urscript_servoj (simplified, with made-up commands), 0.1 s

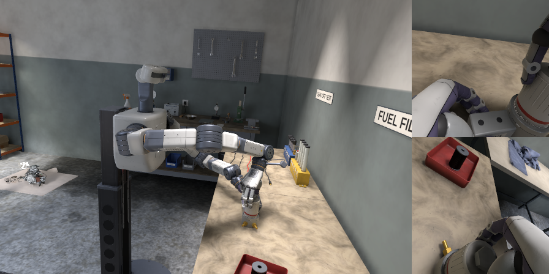R joints 102 11 -119 65 102 -107 163, 593 -159 987, 1 0 -100, -43 -90 -1, 50, tips 15 14 124, 24 80 126, 6 79 125, -10 43 56, -22 42 51. L joints 42 21 -59 92 33 -41 78, 595 -81 901, 0 -76 -64, -100 -1 0, 28, tips 16 -25 124, 24 -67 125, 7 -68 125, -10 -43 56, -22 -41 51. Torso joints 713. Base. Camera 515 -1205 1531, -13 96 -26, 99 15 7
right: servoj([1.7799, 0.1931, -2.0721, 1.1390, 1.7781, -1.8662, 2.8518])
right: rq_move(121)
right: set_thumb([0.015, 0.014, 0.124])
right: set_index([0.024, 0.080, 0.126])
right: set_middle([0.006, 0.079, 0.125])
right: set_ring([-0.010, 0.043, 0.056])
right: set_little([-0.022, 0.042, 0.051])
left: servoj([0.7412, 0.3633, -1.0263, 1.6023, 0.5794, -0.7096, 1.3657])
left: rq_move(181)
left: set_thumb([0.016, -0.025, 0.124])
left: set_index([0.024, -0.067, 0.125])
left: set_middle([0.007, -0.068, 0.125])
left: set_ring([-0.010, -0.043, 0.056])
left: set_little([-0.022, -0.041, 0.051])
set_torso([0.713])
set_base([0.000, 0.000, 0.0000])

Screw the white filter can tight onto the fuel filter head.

right: servoj([1.7535, 0.1631, -2.0723, 1.0063, 1.8891, -1.9204, 2.9758])
right: rq_move(158)
right: set_thumb([0.016, 0.022, 0.124])
right: set_index([0.023, 0.076, 0.126])
right: set_middle([0.006, 0.075, 0.125])
right: set_ring([-0.011, 0.043, 0.055])
left: servoj([0.7424, 0.3644, -1.0262, 1.6038, 0.5806, -0.7107, 1.3649])
left: rq_move(221)
left: set_thumb([0.019, -0.057, 0.112])
left: set_index([0.022, -0.050, 0.120])
left: set_middle([0.005, -0.051, 0.118])
left: set_ring([-0.011, -0.042, 0.056])
set_torso([0.712])
set_base([0.000, 0.000, -0.0001])
